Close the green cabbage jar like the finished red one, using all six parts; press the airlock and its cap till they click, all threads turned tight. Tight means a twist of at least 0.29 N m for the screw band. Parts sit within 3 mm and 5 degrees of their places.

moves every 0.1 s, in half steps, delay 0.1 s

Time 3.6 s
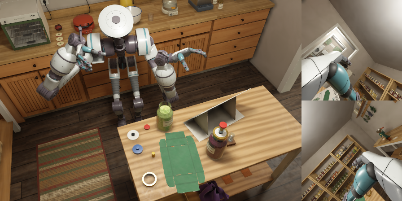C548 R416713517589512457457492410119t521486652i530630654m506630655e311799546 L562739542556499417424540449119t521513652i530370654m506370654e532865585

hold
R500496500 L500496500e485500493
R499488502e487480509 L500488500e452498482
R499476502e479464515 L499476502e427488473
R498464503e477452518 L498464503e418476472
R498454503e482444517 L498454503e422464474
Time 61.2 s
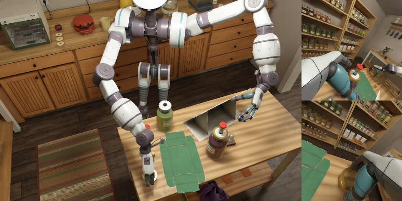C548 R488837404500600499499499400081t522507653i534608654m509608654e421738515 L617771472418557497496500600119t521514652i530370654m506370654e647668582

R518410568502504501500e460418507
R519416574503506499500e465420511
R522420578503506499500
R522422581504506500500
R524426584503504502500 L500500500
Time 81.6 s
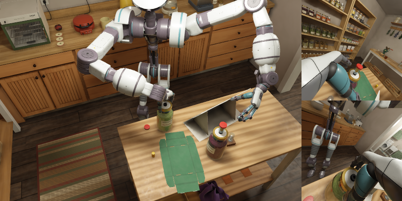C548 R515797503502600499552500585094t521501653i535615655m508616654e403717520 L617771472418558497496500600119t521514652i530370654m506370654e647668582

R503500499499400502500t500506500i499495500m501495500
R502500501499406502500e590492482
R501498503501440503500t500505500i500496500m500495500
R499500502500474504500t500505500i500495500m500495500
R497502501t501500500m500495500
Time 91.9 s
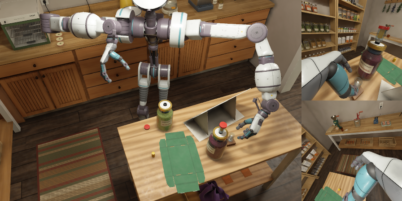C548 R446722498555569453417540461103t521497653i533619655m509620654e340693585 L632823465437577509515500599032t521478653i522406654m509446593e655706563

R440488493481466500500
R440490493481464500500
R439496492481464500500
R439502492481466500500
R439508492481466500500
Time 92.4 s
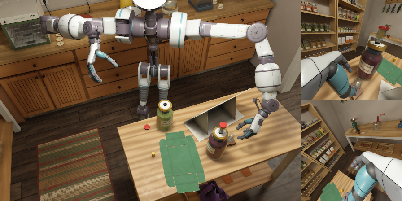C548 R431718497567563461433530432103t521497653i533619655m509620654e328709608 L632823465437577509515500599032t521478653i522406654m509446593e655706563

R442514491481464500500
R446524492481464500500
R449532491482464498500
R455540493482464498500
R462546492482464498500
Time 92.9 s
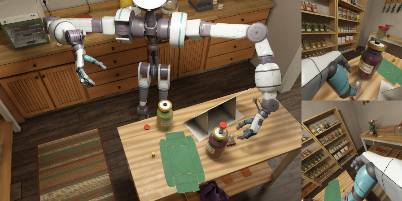C548 R417723496576559474458515411103t521497653i533619655m509620654e325720626 L632823465437577509515500599032t521478653i522406654m509446593e655706563

R469552492481466500500
R474556493481466500500
R482566495487474499500
R485574498494486498500
R491570499497494501500
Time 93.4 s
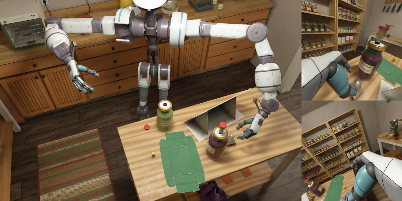C548 R409736495581557488485500401103t521497653i533619655m509620654e324726632 L632823464437577509515500599032t521478653i522406654m509446593e655706563

R496556500498498499500 L500500500
R500534500
R500514500
hold
hold
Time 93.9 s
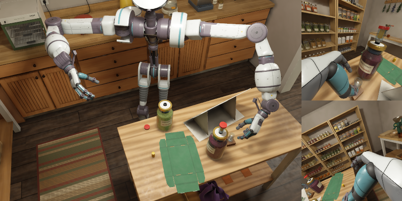C548 R408748495582557489488499401103t521497653i533619655m509620654e324728633 L632823464437577509515500599032t521478653i522406654m509446593e655706563

L490520501t500497500i500502500
L480538502500502500500i500501500
L475550503t501490499i501508499m500500497
L473544502t500499500i500501500m499500500
L473536502t500496500i500504500m500500499
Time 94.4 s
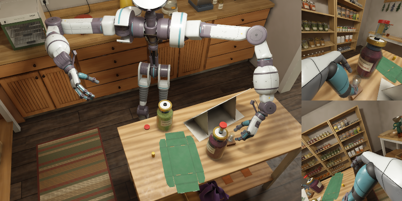C548 R408748495582557489488499401103t521497653i533619655m509620654e324728633 L628830465437577510516500599024t522472653i522410654m509446592e655712561

L476528504t499504501i499498501m500500502
L486516503m500500501
hold
Lt500501500
L500500500t500497500i500502500
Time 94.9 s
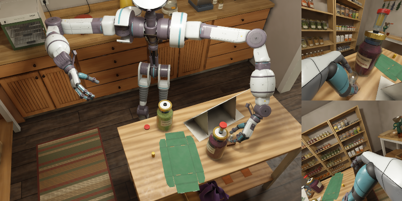C548 R408748495582557489488499401103t521497653i533619655m509620654e324728633 L624835465437577510516500599027t521475654i522409655m508446593e655714561

Lt500494500i501505500
Li501505500
Lt500495500i501505500
Lt500495500i500505500
Lt500495500i500505500
Lt500499500i500505500
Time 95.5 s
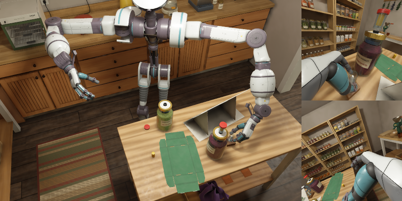C548 R408748495582557489488499401103t521497653i533619655m509620654e324728633 L624835465437577510516500599017t522468654i523415655m508446593e655714561

Lt500492498i501508498m500500499
Lt501483495i502516495m500500496
Lt502475492i503522493
Lt503477493m500500496
Lt503477493i504522493m500500496
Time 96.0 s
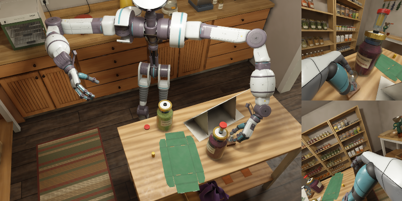C548 R408748495582557489488499401103t521497653i533619655m509620654e324728633 L624835465437577510516500599014t521466653i523417654m508446590e655714561

Lm500500496
Lm500500496
hold
L500496500m500500496
L500480500
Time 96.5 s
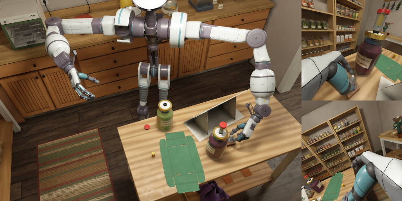C548 R408748495582557489488499401103t521497653i533619655m509620654e324728633 L624835465437577510516500599013t521465653i524417654m509446584e655714561

L500458500m500500496e496464502
L500430500e490436501
L494408501m500499498e485414502
L489394502500504500500
L483390504500506500500
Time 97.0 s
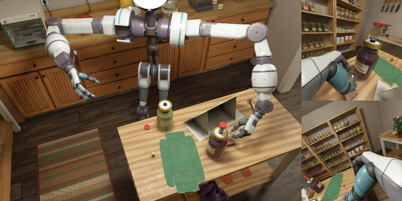C548 R408748495582557489488499401103t521497653i533619655m509620654e324727634 L624820465437577509515501599014t521465653i524417654m509445579e653698563

L477394509502506501500
R500500500 L470394509502506501500
L462394511502508501500
L453400515502508501500
L442406520502506501500
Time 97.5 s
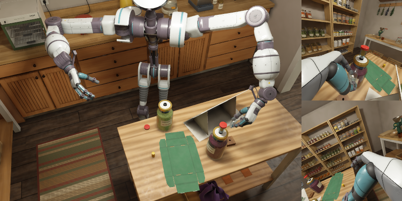C548 R408748495582557489488499401103t521497653i533619655m509620654e324727634 L617795468438577512520501598014t521465653i524417654m509445579e647679566

L434414522500506500500t504477493m500499500
L426422524500508500500
L419430527502508501500
L413438528502506501500
L408446529502506501500e463446521
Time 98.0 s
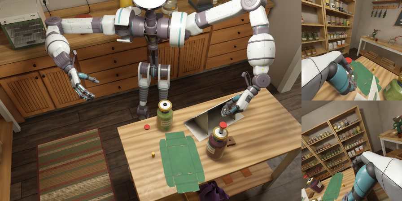C548 R408748495582557489488499401103t521497653i533619655m509620654e324727634 L600774474439577516525501597014t521465653i524417654m509444579e638660573

L403456533501506503500e467454519
L400466534499506502500e472462518
L398470534499506502500e478470519
Re500492500 L398480534500508500500e483478513
L396488536502506501500
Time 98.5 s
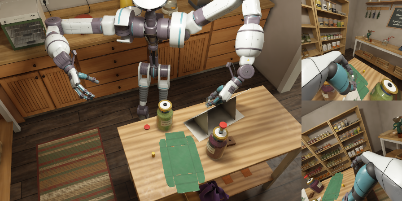C548 R408748495582557489488499401103t521497653i533619655m509620654e324728634 L576763483439577518530501595014t521465653i524417654m509444579e630648579

L396490533500506500500t505477493
L395500535500506500500
L395506535499506502500
L396512536501506503500
L399518535499506502500
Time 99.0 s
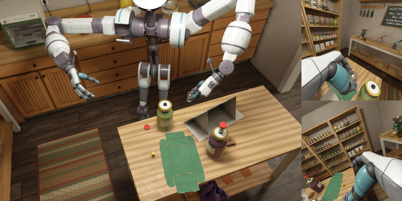C548 R408748495582557489488499401103t521497653i533619655m509620654e324727634 L549762492441577522535500594014t523465653i524417654m509444579e628646578

L400526534499506502500
L401532532
L412536530500502500500
L426540526500502500500
L449540517
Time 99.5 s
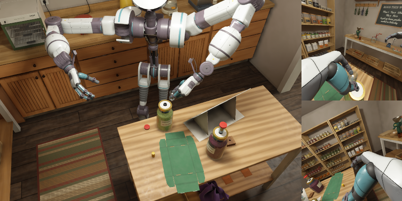C548 R408748495582557489488499401103t521497653i533619655m509620654e324727633 L524769501442577525539500592014t523465653i524417654m509444579e633657568

L469538511
L488524504
hold
hold
hold
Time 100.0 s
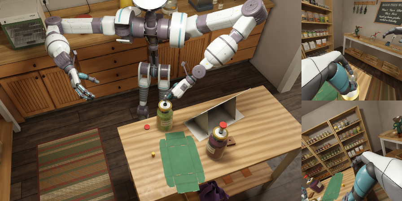C548 R408748495582557489488499401103t521497653i533619655m509620654e324727634 L517776504442577525540500592014t523465653i524417654m509444579e639670561

L498500499
hold
L498504499496500502500
L497508501491500504500
L499512502491500504500
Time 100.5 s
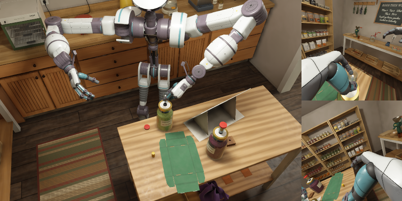C548 R407748495582557489488499401103t521497653i533619655m509620654e324727634 L516776504441577524540502592014t523465653i524417654m509444579e643675561

L502512501
L500512500
L497512501499500502500
L497508501
L500504500
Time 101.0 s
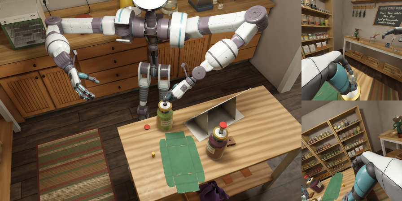C548 R408748495582557489488499401103t521497653i533619655m509620654e324727634 L516779504440577521540506592014t523465653i524417654m509444579e646682561

hold
hold
hold
L500502500
L500506500
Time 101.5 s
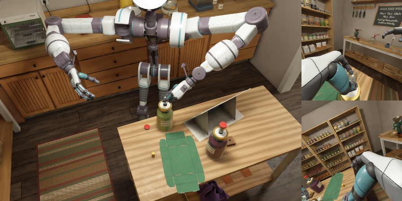C548 R408748495582557489488499401103t521497653i533619655m509620654e324727634 L516780504440577521540506592014t523465653i524417654m509444579e647684561

L500510500
L500512500
L500512500t502477493
L500510500
L500510500
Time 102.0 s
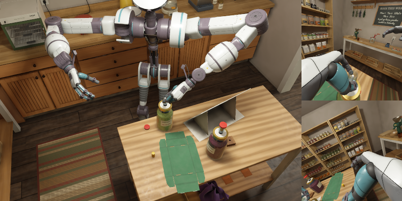C548 R408748495582557489488499401103t521497653i533619655m509620654e324727634 L516782504440577521540506592014t523465653i524417654m509444579e648686560

L500514500
L498518499
L498520499
L499500497500500500500t499477493
hold
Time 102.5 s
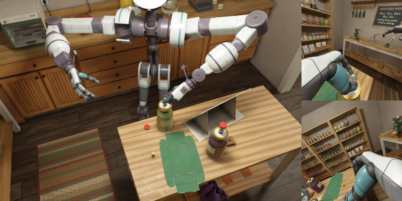C548 R408748495582557489488499401103t521497653i533619655m509620654e324727633 L516783504439577521540507591014t525465653i524417654m509444579e648688560

hold
hold
L498502499
hold
hold
L498500499501498498500t502477493i503522494
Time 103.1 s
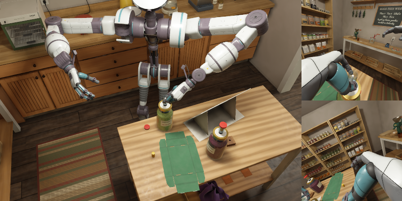C548 R408748495582557489488499401103t521497653i533619655m509620654e324727634 L516782504439577521540507591015t523466653i524418654m509444579e648688560

L498496499
hold
hold
hold
L498500499t502486497i502513497
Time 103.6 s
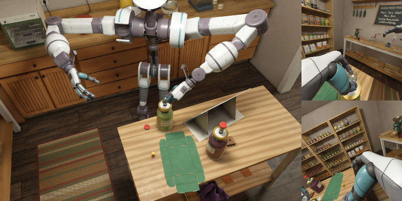C548 R408748495582557489488499401103t521497653i533619655m509620654e324727634 L516782504440577520539506592015t523466653i523418655m509444579e648687561

L498502499t500498500i500502500
Lt500501500i500499500
hold
Lt500500499i500499500
L500500500t500498500i500501500
L512488496t500501500i500498500
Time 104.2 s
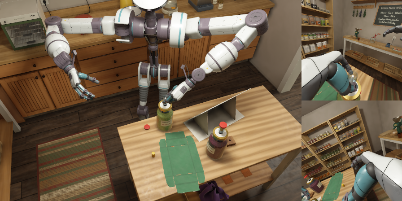C548 R408748495582557489488499401103t521497653i533619655m509620654e324727634 L516782504440577520539506592018t523469653i523416655m509444579e648687560

L523474491t500506500i499494500m500501503
L531458489t499511499i498489499m500501507
L533452490t499510500i498492500m500500507
L527456491t499505500i499496500m500500508
L520468491i500499500m500500507
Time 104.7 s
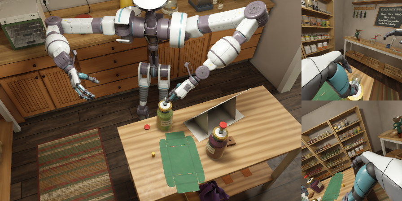C548 R408748495582557489488499401103t521497653i533619655m509620654e324727634 L521775502439577520539507592031t522477653i522407654m509445585e645674566

L510484495m500501506
Lm500500502
Lm500500502
Lm500500501
hold
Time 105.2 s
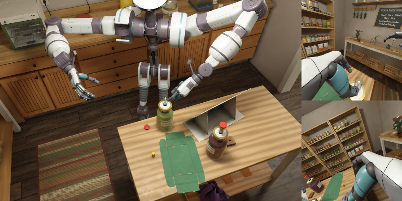C548 R408748495582557489488499401103t521497653i533619655m509620654e324727633 L524771501440577521539506592033t521479653i522406654m509445592e641667569

Rt501499500i499502500m499493499
Rt501496500i495505500m498467490
Rt501492500i492508499m498442465
Rt500491499i492508498m500446446
Ri493505498
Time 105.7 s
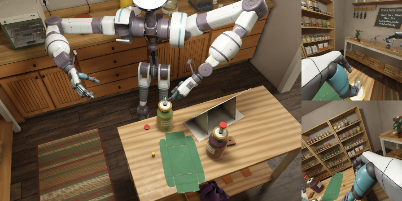C548 R408748495582557489488499401089t522490653i527626654m507572633e324727634 L524771501440577521539506592033t521479653i522406654m509446593e641667569

Rm501491476
Rm501497491
Ri499500500m500500494
hold
R501500498t500501500i499492502 L502498501
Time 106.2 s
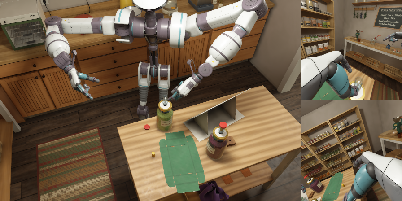C548 R408748495582557489488499401085t521486652i522630652m508554594e324727634 L524771501440577521539506592033t521479653i522406654m509446593e641667569

R514496490t500504501i499488502 L506480499501498503500
R532490480t500507501i500486501 L512456496502494504500
R554502463t500509501i500488500 L533434490504486509500
R572524451501498503500t500511500i500490500 L556424486504478512500
R582548446501496503500t500511500i500490500 L577428483506472516500
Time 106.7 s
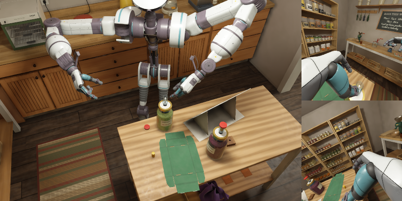C548 R415748489582557490488499401068t522495653i521613654m508555593e324726627 L528761500435574518533506594033t521479653i522406654m509446593e639660576

R586554443501496503500t500511500i500489500e515494403 L591434477508470517500
R581562443501496503500t500511500i500489500e519494403 L599446475507470519500
R579564443t500511500i500489500e524498404 L601454472505472518500
R577572447500498504500t500511500i501489500e525506405 L599474475506474516500
R574572447500498504500t500511500i501490500e530510405 L592488475506476513500e504502543
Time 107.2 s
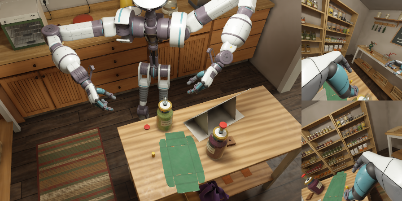C548 R436763475581559493492500400043t521512653i521596654m508555593e328725602 L551746493422562504507504600033t521479653i522406654m509446593e640652598

R571572448498498503500t500511500i500496500e535512408 L568506482504484509500e514516523
R571572448499498502500t500510500i500496500e538516410 L546522487502492504500e518522505
R572578451501496503500t500499500i500499500e541524413 L523524493e515518495
R567580450t500506499i501489499m500500498e544534416 Le508510495
R564580451499498502500t500501500i500499500m501500500e547538423 L498500499
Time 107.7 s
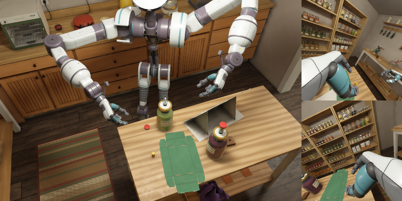C548 R455782462579561497496500400028t521523653i522589654m508554593e337729578 L564748489418558498498500600033t521479653i522406654m509446593e642655603

R561584456499498502500t500504500m500500501
R560588458498498503500t500502500i500499500m500500501
R558588457500498504500t501512498i502488498m500500497
R556592457501498503500t500501500i500501500m500500499
R555594459499498502500t499500501m500500501
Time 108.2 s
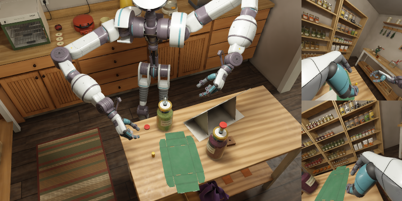C548 R472805450578562500500500400014t522533652i524579653m509554591e353743556 L564748489419558498498501600033t521479653i522406654m509446593e642655603

R549600465499498502500t499496501m500500502
R541602469501496503500
R531598474501498503500e551540461
R523590479e543546473
R514580490e532548487
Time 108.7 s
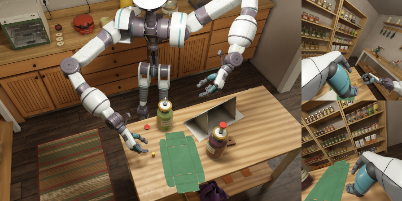C548 R482828443577564502503500400021t521529653i523587654m509554593e364751545 L564748489419558498497501600033t521479653i522406654m509446593e642655603

R504560493e522538495
R499534497e510526499
R498518499499500502500e503516502
Re500512504
hold
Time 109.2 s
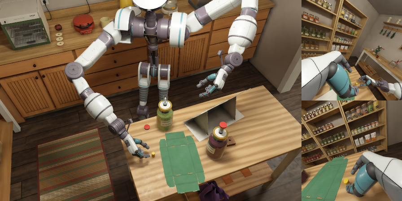C548 R483839442577564502502500400021t521529653i523587654m509554593e369758543 L564748489419558498498501600033t521479653i522406654m509446593e642655603

hold
R519516500t500501500
R533528500t500503500i500497500
R541536502t500504500i500498500m500500499
R532526499498502499500t500501500i500501500m499500500
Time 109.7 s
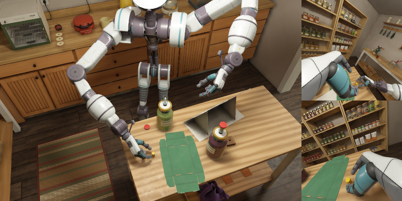C548 R488843442577564502503500400019t521531653i523586654m509554593e372763543 L564748489419558498497501600033t521479653i522406654m509446593e643655603

R522516500i500501500
Rt500503500i500497500m500500499
Rt500500501i499500500m501500500
Rt500502500i500497500
Rt500504500i501496500m500500501
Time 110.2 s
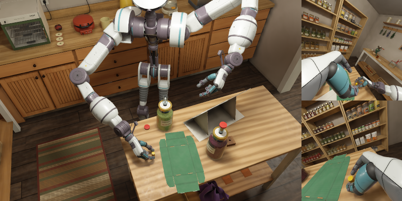C548 R491845442577564501502499400017t521533654i523585654m509554592e374771544 L564748489419558498498501600033t521479653i522406654m509446593e643655603

Rt500506499i500496500
Rt500505500i500496501
Rt500504500i500497500
Rt500503500i501495500
Rt500504500i501494500
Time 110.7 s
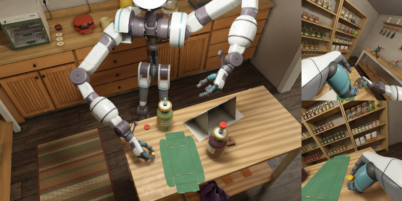C548 R491845442577564501502499400008t522539653i523579655m509554593e374771545 L564748489419558498498501600033t521479653i522406654m509446593e643655603

Rt500504500
Rt500502499i500498499
Rt500506498i500495498m500500497
Rt500510497i501491497m500499496
Rt501510497
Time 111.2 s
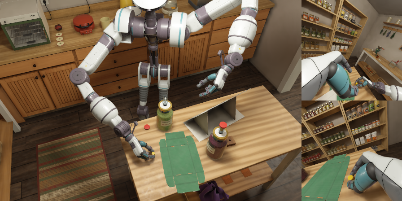C548 R491845442577564501502499400005t521541653i523577655m509554591e374771545 L564748489419558498498501600033t521479653i522406654m509446593e643655603

Rt501510497i501490497m500500496
Ri502490497m500500496
Rm500500496
Rm500500496
hold
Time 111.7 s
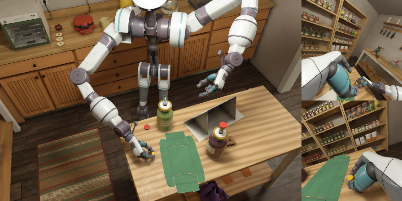C548 R491845442577564501502499400004t521541653i524576655m509554585e374771545 L564748489419558498498501600033t521479653i522406654m509446593e643655603

R500496500t502510498i501490497m500500496
R500478500
R499456502m500500497
R502428508500498500500
R505410518500494500500m500501498e474436493
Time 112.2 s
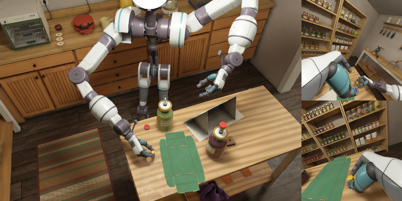C548 R491840442577564501502499400004t522541653i524576655m509554581e373770545 L564748489419558498498501600033t521479653i522406654m509446593e643655603

R511396528500492500500
R514396537502490501500
R518400547502490501500
R517400551500490500500
R521406561501490498500e473442509
